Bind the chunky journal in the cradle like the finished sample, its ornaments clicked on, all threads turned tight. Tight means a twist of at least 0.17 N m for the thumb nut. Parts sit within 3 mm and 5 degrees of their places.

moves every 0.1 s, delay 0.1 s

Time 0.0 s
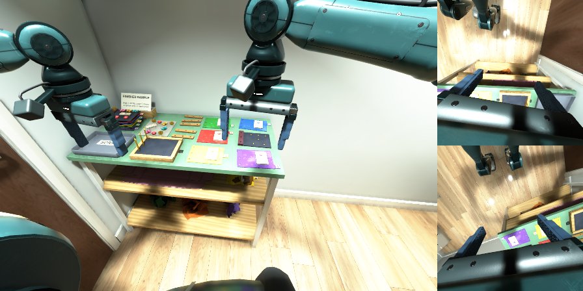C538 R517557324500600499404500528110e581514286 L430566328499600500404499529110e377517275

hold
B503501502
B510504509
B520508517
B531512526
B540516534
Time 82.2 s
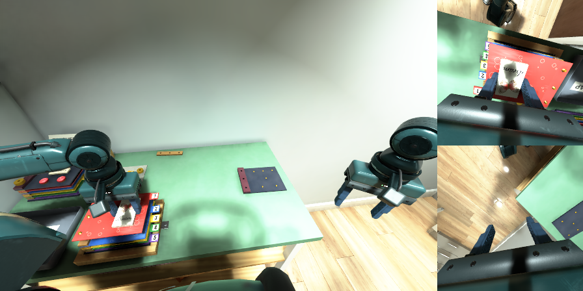C538 R585598309500600500410500543068e627536248 L438607312499600500401499488049e373544276

L501498500
L501496501
hold
L500500501
L500503500
L500505500
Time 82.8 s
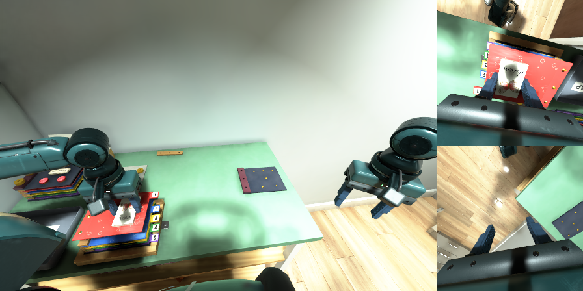C538 R585598309500600500410500543068e627536248 L438606312500600500401500487049e373543276

hold
hold
hold
L500498500
L500496499
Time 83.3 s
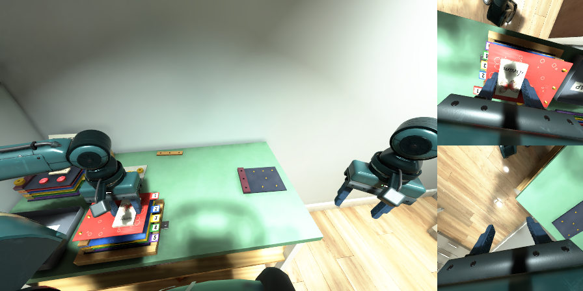C538 R585598309500600500410500543068e627536248 L438607312499600500401499488049e373544277

hold
L500500500
L501503500
L500505500
L500503500
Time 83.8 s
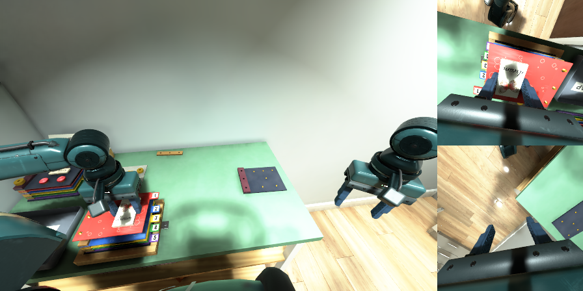C538 R585598309500600500410500543068e628536248 L438607311500600500401500488049e373544276

hold
hold
L500505500
L499511500
L499512500
L500509500500500501519
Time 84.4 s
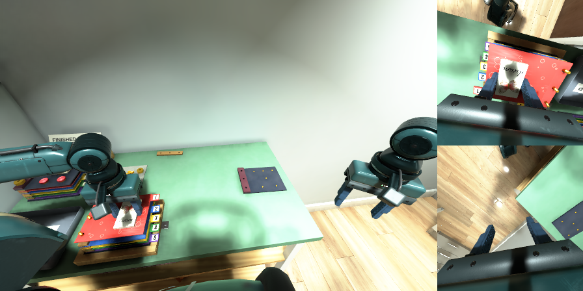C538 R585598309500600500410500543068e627536248 L438609312500600500401500488049e373544276

hold
L500501500500500500500
hold
L500499500
L504491500
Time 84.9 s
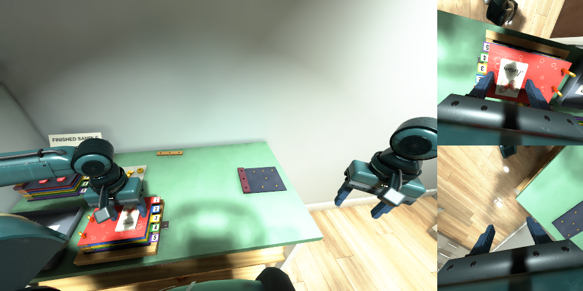C538 R585598309500600500410500543068e628536248 L438612312500600500401500488068e373544277

L511481502500500500504
L524476507
L532478515500503500500
L524485531500514500500e519511537
L510493545500524499500
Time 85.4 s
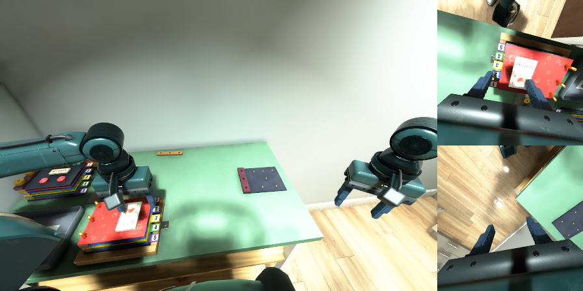C538 R585598309500600500410500543068e627536248 L448602316500600500400500492072e379550290

L500499553500529499500
L496502554499529500500
L495503555500529500500
L494503555500529500500
L493505555501529500500
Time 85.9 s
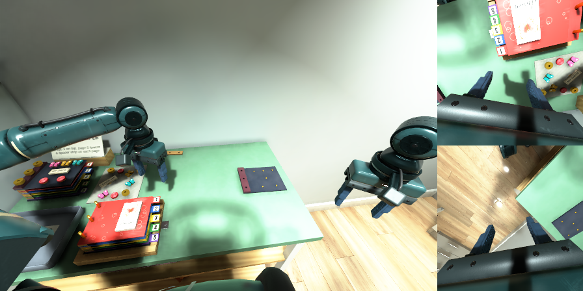C538 R585598309500600500410500543068e627536248 L448601344500600499409500542072e388553302

L494507555501529500500
L494510554501529500500
L494514553501529500500
L494518552501529500500
L494521551501529499500
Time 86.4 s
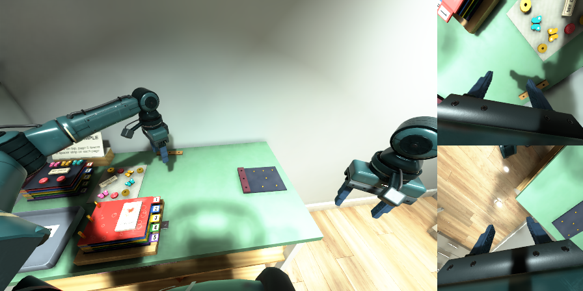C538 R585598309500600500410500543068e628536248 L445606373500600500443500582072e403556314

L494522546501528500500
L495522539501524500500
L496518529501518500500
L497514519501512500500
L497508509501506501500
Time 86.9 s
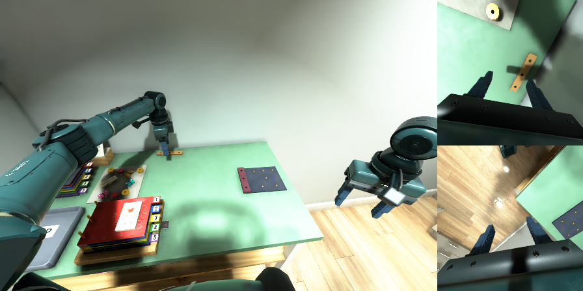C538 R585598309500600500410500543068e627536248 L443615394500600499483501598072e421558323

hold
hold
hold
hold
hold
